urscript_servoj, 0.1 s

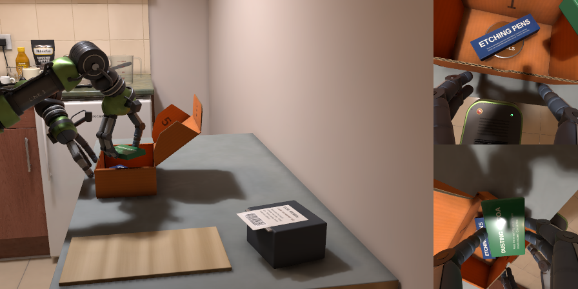R joints -16 -3 120 14 -78 158, 472 -87 125, 4 -1 -100, -77 -63 -3, 52, tips 0 -35 145, 12 35 147, -12 35 147. L joints -39 -23 120 18 -49 116, 375 3 54, 50 -1 -87, 6 -100 4, 100, tips 0 59 145, 12 -58 146, -12 -58 147. Torso joints 658. Base. Camera 522 -1218 444, 15 95 -27, 99 -16 0
servoj([-0.2719, -0.0554, 2.1024, 0.2499, -1.3608, 2.7527]) # right
rq_move(149) # right
set_thumb([0.000, -0.035, 0.145]) # right
set_index([0.012, 0.035, 0.147]) # right
set_middle([-0.012, 0.035, 0.147]) # right
servoj([-0.6866, -0.4082, 2.0987, 0.3145, -0.8561, 2.0316]) # left
rq_move(53) # left
set_thumb([0.000, 0.059, 0.145]) # left
set_index([0.012, -0.058, 0.146]) # left
set_middle([-0.012, -0.058, 0.147]) # left
set_torso([0.658])
set_base([0.000, 0.000, 0.0000])

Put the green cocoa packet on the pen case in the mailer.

servoj([-0.4573, 0.0141, 2.0043, 0.1339, -1.2951, 2.9165]) # right
rq_move(179) # right
set_thumb([0.000, -0.024, 0.144]) # right
set_index([0.012, 0.025, 0.146]) # right
set_middle([-0.012, 0.026, 0.145]) # right
servoj([-0.6861, -0.4085, 2.0988, 0.3158, -0.8560, 2.0305]) # left
rq_move(52) # left
set_thumb([0.000, 0.060, 0.145]) # left
set_base([0.000, 0.000, -0.0001])
